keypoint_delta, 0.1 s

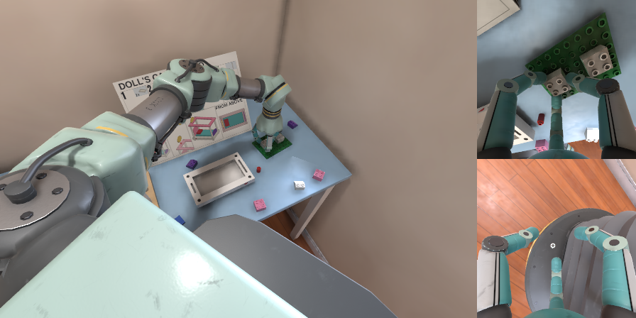R 131 1034 -303, -40 83 -38, -68 1 73, 60, tips 0 -38 147, 33 19 147, -33 19 147. L 104 648 547, -1 100 1, 85 0 53, 33, tips 0 24 146, 22 -13 146, -22 -12 146. Base. Head 34 54. Camera 1459, 0 81 59, 100 0 0

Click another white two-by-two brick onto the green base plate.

R500500500503500496497500503t500500500i500500500m500500500 L500501499488499492513499508t500496499i492503497m507502498 B500500500
